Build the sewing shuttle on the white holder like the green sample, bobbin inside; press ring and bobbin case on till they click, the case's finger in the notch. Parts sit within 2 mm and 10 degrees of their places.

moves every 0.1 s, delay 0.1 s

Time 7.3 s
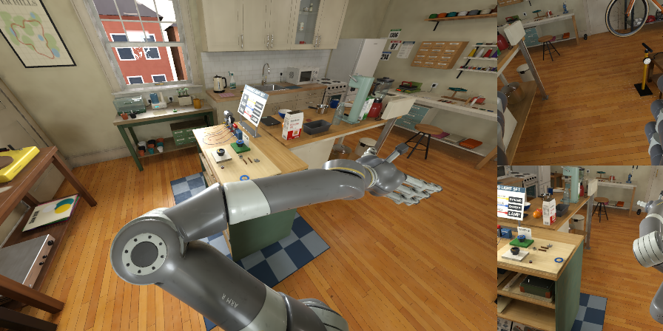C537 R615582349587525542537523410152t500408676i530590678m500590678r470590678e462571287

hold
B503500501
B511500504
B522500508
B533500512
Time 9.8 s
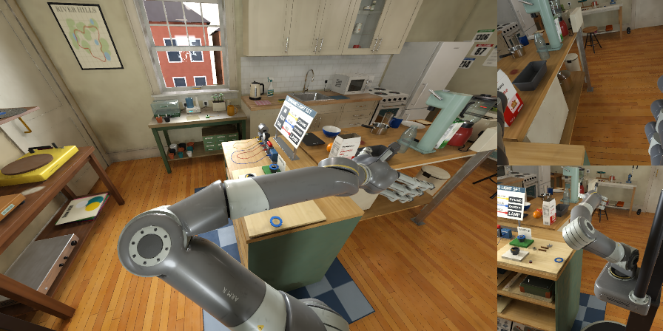C536 R615583354587525543537523410152t500408676i530590678m500590678r470590678e462574296

Ri500506498r500506498
Ri500517492r500517492
Ri500524486r500524486
Ri500520488r500520488
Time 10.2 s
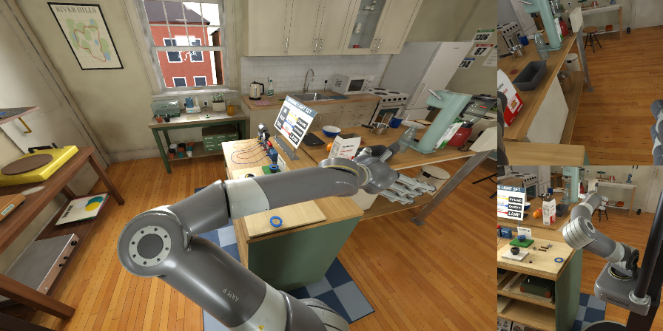C536 R615583354587525543537523410152t500407676i530600674m500590678r470600674e462573295

Ri500516489r500516489
Ri500513490r500513490
hold
hold
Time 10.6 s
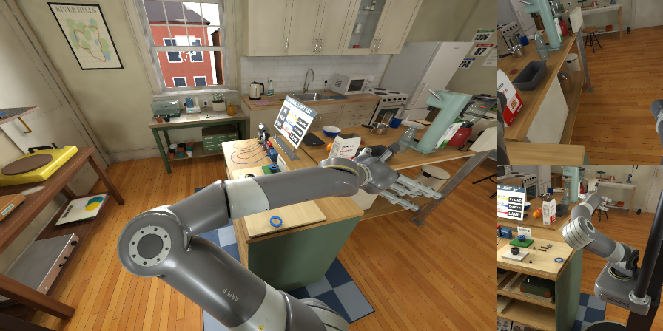C536 R615583354587525543537523410152t500407676i530621660m500590678r470621660e462573295

R486505506497495504500t500504500m500496500
R472509510494490508500t500512500m500488500
R461512513492487510500
R456515515490485512500t500510499m500489499
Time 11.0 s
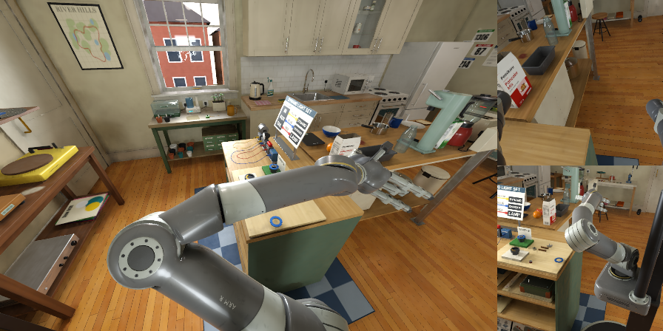C536 R607586356580534549544521413144t500415677i530624657m500582679r470624657e460574292

R455517516489484513500t500508499m500489499
R455517516489483514500t500507500m500496500e507479460
R455517517489483514500t500507500m500495500e513475461
R454517518489483514500t500498501m500494501e516475465
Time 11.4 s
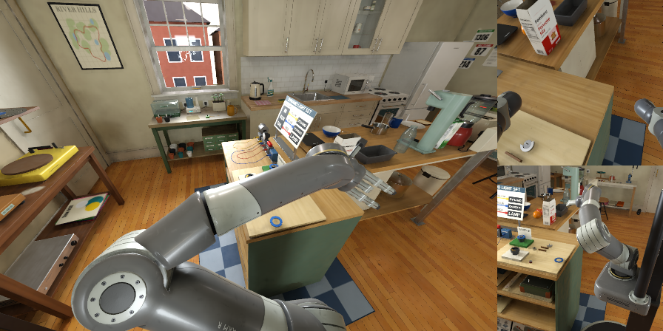C536 R585593363558556559561518423124t500424676i530624657m500572678r470624657e459571279

R454517518489483514500t500506502i500496503m500478501r500496503e519474469
R454517518489483514500t500502500i500500499m500499500r500500499e523473473
R455517518489482515500t500504499i500501499r500501499
R456517518489483514500t500502498
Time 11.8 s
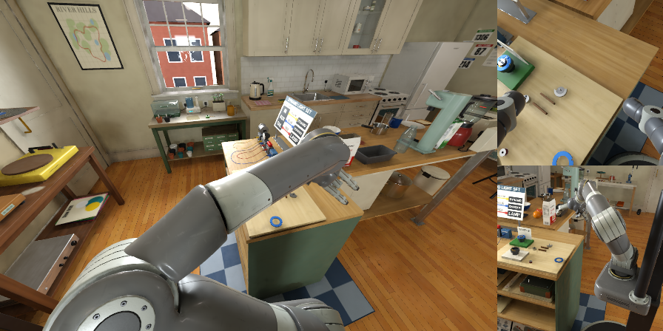C536 R564601370530575560575521437110t500428677i530622659m500561679r470622659e467560270

R462515516490485512500t500501499
R470512513493488510500
R483508508496493506500
hold
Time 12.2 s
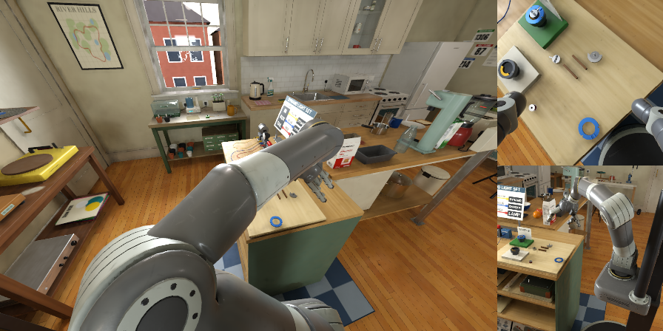C536 R548606375506584553582526450116t500429676i530625657m500568678r470625657e478550268

hold
hold
hold
hold
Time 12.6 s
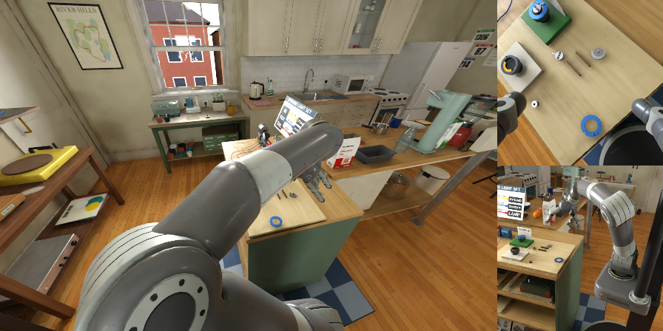C536 R547606375504585553583527450116t500429676i530625657m500568678r470625657e479549269

R500502504
R501503505
R501504504
Re498502487
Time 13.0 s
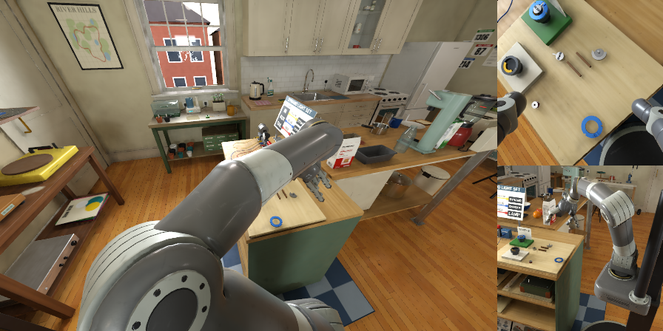C536 R547607376504585553583527450116t500429676i530625657m500568678r470625657e480548269

hold
hold
R504497508504503501500t500505500m500497500
R507494515508508504500t500513500m500489500
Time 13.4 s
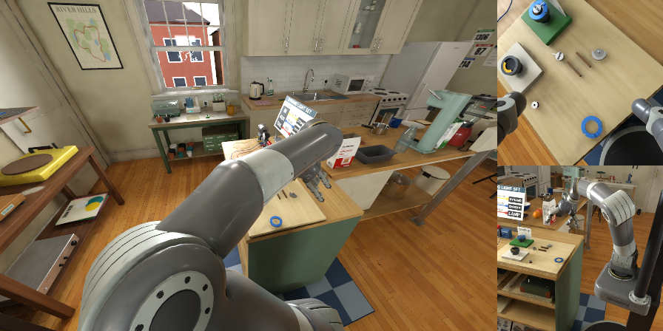C536 R548607376504584554582528450116t500429676i530625657m500568678r470625657e480548269

R511500522509515509500m500488500
R515509529508521513500m500488500e495504512
R515515531501522514500t500505500m500488500e505499519
R514518528494520514500t500504500m500488498
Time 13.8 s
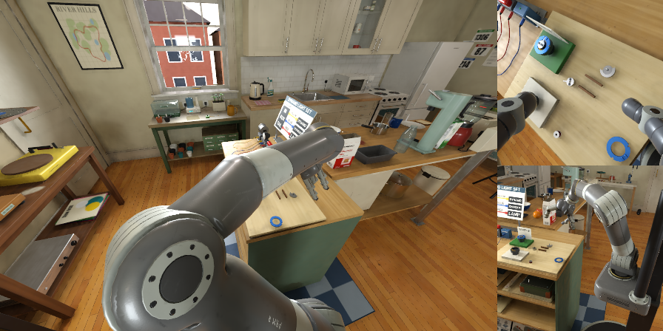C536 R553607386506579561562545436091t500441676i530625657m500556678r470625657e480549275

R513522526490519513500t500505500m500488493
R511527525488518511500t500508500m500488487
R510529524488518510500t500509499m500488484
R510530522486516508500t500511493m500489489
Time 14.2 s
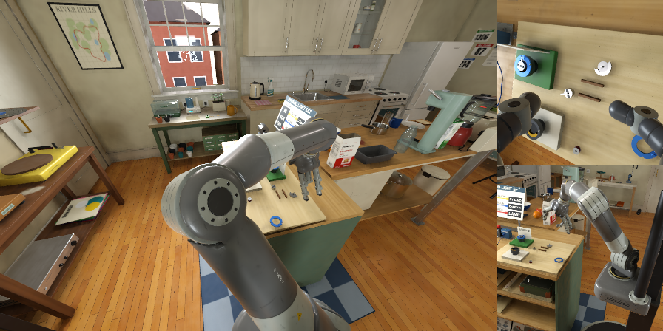C536 R558617397505589546530542415069t500446676i530625657m500539669r470625657e485550296

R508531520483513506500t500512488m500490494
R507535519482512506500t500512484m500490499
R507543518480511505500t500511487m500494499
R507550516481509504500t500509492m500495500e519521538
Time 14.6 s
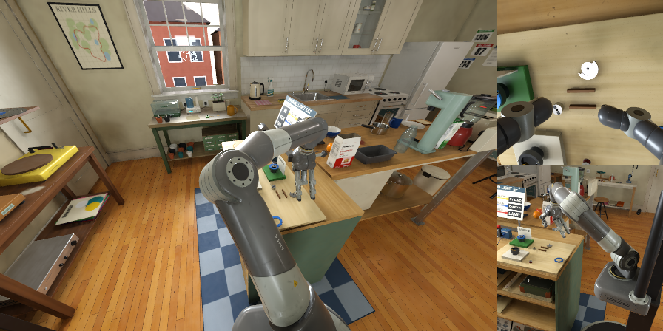C536 R561633404503598519507519402042t500462663i530625657m500527660r470625657e491560320

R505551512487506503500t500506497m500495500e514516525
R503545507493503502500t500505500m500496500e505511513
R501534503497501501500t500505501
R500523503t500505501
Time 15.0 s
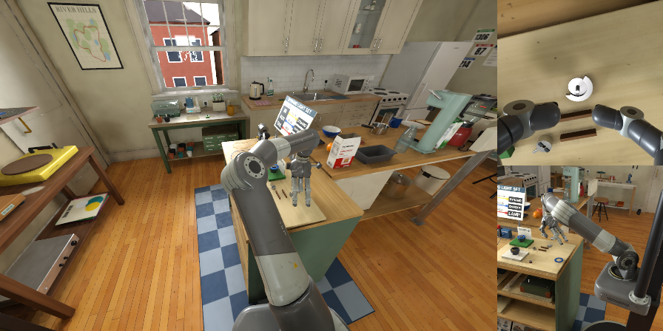C536 R563654407500600500498500400029t500469657i530625657m500522660r470625657e499573338

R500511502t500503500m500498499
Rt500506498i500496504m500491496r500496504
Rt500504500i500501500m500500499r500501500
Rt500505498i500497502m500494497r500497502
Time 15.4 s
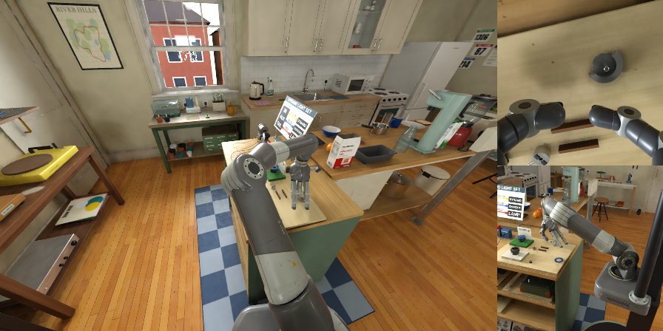C536 R563658408499600500498500400019t500474657i530624658m500517658r470624658e498576339

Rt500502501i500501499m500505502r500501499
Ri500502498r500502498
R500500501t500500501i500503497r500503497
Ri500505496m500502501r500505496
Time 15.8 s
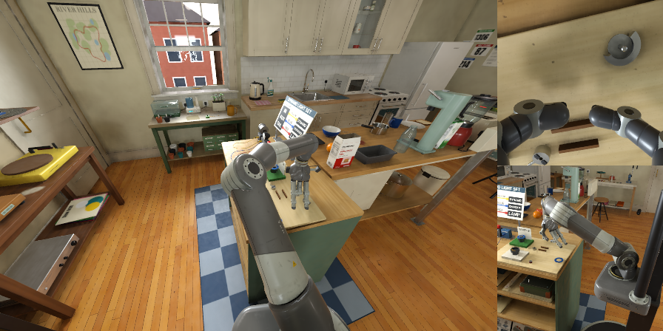C536 R563658407499600500498500400019t500477658i530621660m500520659r470621660e498576339

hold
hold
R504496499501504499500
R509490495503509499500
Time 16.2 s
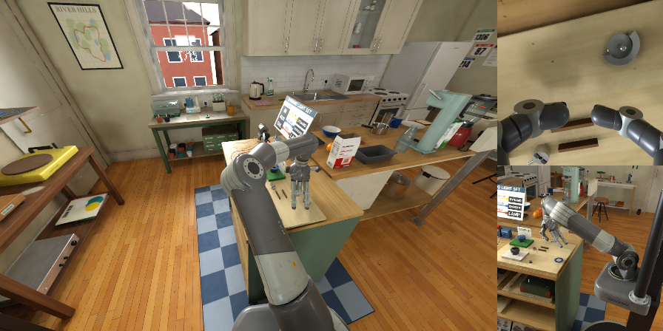C536 R563657407500600500497500400020t500477658i530623658m500521660r470623658e498575339

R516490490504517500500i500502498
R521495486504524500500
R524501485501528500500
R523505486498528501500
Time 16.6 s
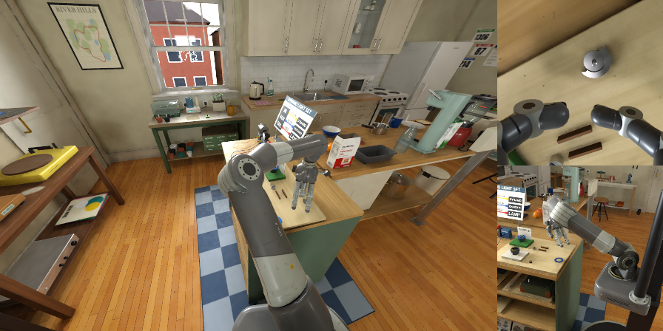C536 R571654402501600506468506405020t500477658i530623658m500521660r470624658e496574337

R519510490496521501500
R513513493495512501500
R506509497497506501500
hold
